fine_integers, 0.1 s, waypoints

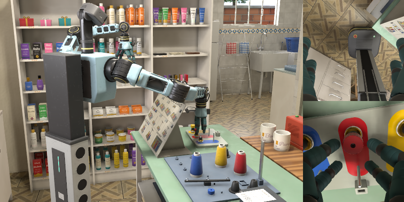R 537 -380 64, 0 0 -100, 77 64 0, 35, tips 19 -26 131, 19 26 131, -19 25 131, -19 -25 131. L 472 147 418, 0 0 -100, 0 -100 0, 112, tips 19 66 131, 19 -66 131, -19 -66 131, -19 66 131. Base. Camera -1008 -1306 672, 75 62 -24, 64 -77 -1
53726,-37967,6429,-13403,-28392,-35,3534,1850,-2551,13083,1857,2602,13087,-1857,2486,13069,-1857,-2518,13100,47190,14660,41755,-31404,-2,19,11170,1857,6611,13104,1857,-6607,13105,-1857,-6607,13105,-1857,6614,13101,0,0,0

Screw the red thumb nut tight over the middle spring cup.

54337,-37076,6428,-4584,-31045,-38,3526,1850,-2473,13106,1857,2639,13102,-1857,2511,13051,-1857,-2504,13082,47217,14617,41728,-31420,-1,1,11170,1856,6610,13104,1857,-6607,13105,-1857,-6607,13105,-1857,6614,13101,14,-38,8
